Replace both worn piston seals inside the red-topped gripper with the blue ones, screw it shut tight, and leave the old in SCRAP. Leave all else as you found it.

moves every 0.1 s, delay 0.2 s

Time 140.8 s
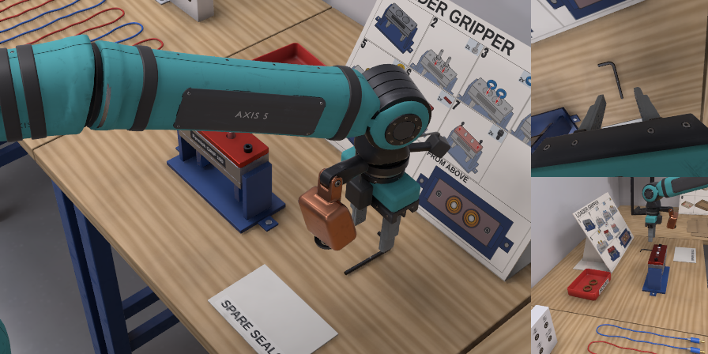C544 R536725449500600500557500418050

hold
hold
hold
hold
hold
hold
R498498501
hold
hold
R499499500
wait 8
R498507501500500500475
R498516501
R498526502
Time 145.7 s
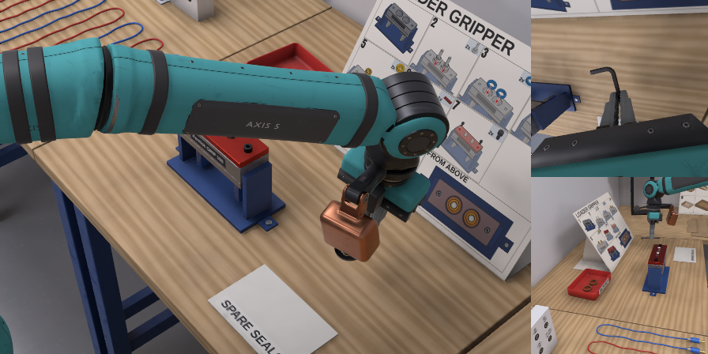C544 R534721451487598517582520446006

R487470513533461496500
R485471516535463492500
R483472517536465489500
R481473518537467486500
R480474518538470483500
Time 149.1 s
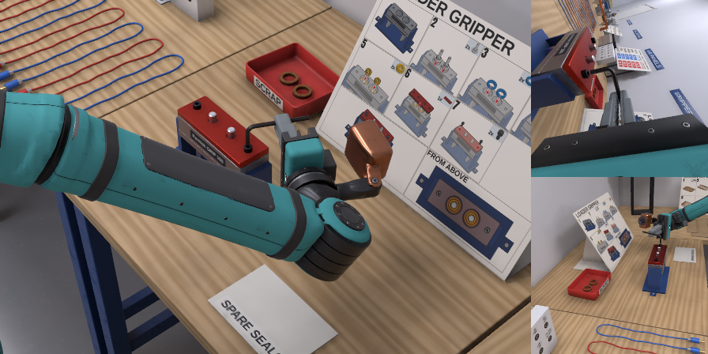C544 R504699481476500597501400500006

R499503500
hold
hold
R499499500500500499500
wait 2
R499500500500500500510
R499500500500500500509
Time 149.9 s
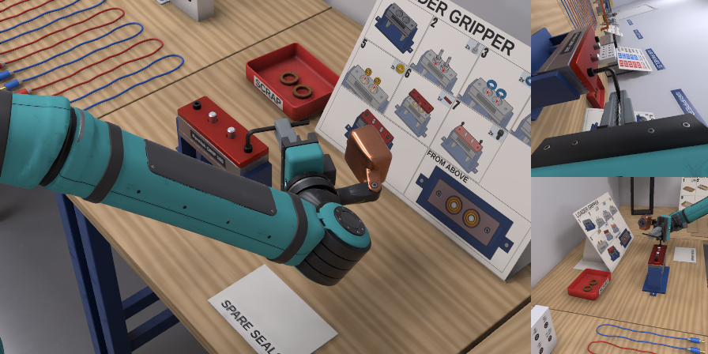C544 R504701481476500597500400500006

hold
hold
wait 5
R499499500494500499500
R498500500487500498500
R498501501475499497500
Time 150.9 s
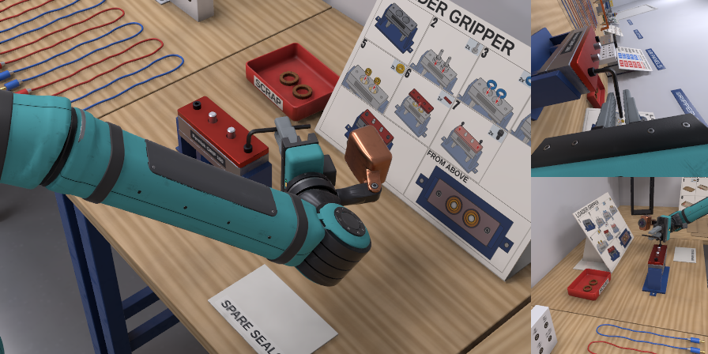C544 R504701481476500597500400500015

R497502501465499497500
R498503501458498495500
R498502500455498494500
R499502499455497491500
R498501499456497490500
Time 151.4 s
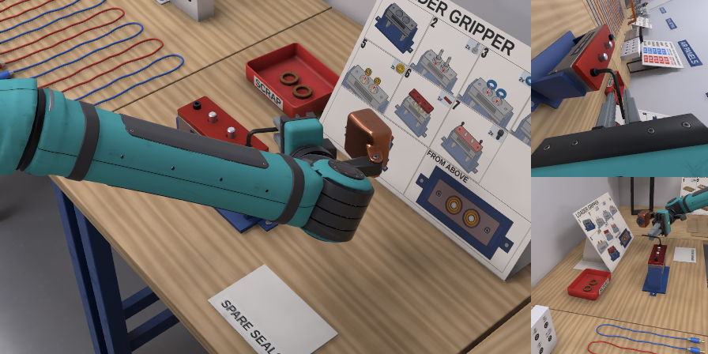C544 R503703481474536590497407536015

R497501498457496489500
R497501498457496489500
R498501497457496489500
R499500497458496489500
R499500497463496490500
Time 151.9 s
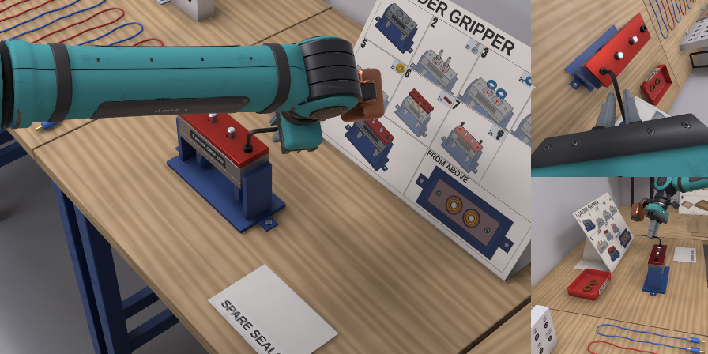C544 R503704481481589542482455587015

R499499498471497492500
R499499498483498495500
hold
hold
hold
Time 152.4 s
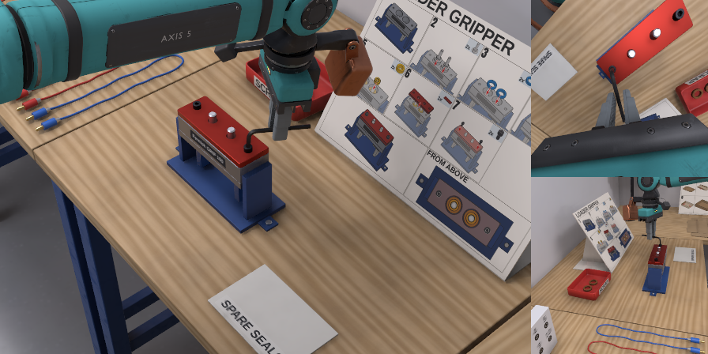C544 R503704480491600499476498597015

hold
R499499500500500500485
hold
hold
hold
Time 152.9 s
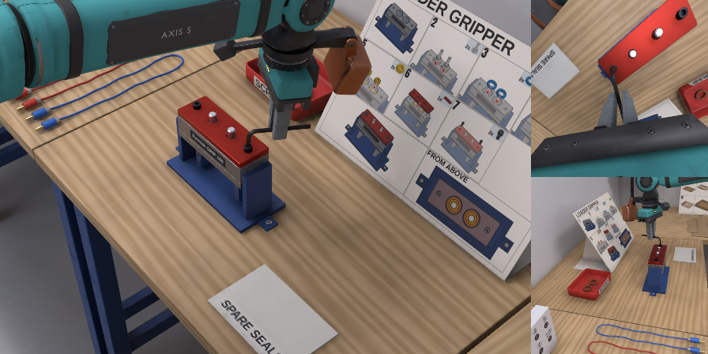C544 R502704480492600498476500597005

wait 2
R498497499501500496500
R497496499502501492500
R497497498502504491500
R498499496502509495500
R499500494501515499500
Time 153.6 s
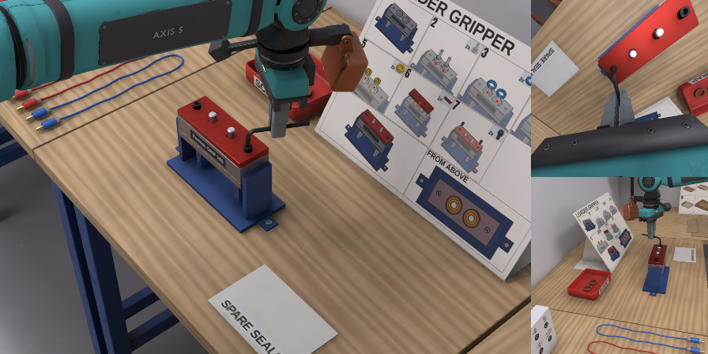C544 R502704480497600499476501597005

R499501492500520501500
R499501491500523500500
R498501491500524500500
R497501491500524500500
R497501491500524500500
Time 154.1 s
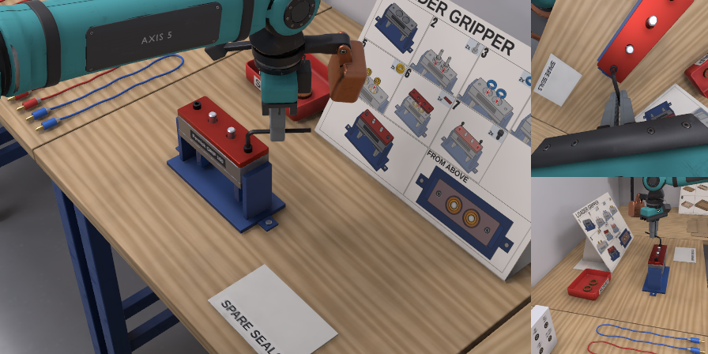C544 R502703477500600500500500600005

R496501490500524501500
R495501490500524501500
R494501490499524501500
R493501490499524500500
R492501490499525501500
